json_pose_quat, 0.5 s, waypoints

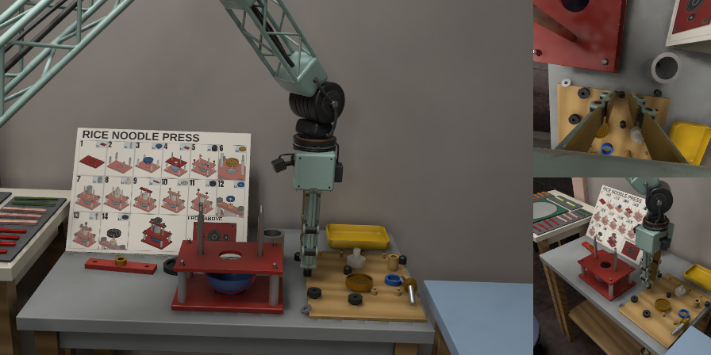R 844 218 819, 0 0 -100, 42 91 0, 34. Camera 194 -965 1406, 40 87 -30, 91 -41 3
{"arm": {"position": [0.844, 0.218, 0.819], "rotation": [0.000, 0.213, 0.977, 0.001], "gripper": 0.034}}

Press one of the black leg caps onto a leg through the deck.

{"arm": {"position": [0.843, 0.217, 0.795], "rotation": [-0.001, 0.207, 0.978, 0.000]}}
